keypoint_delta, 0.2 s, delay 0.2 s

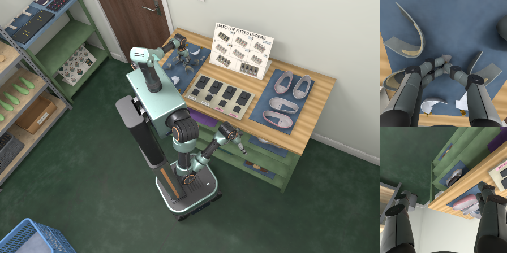R 81 1560 769, 32 93 18, -24 -10 97, 126, tips 0 -75 146, 12 74 147, -12 74 147. L -274 1697 1523, 0 100 0, -90 0 44, 0, tips 0 9 145, 12 -7 147, -12 -7 146. Base. Camera 1726, -12 86 49, 99 14 0

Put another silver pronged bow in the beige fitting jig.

R500500500 L500495499496501502504501498t500496498i500504498m500504498
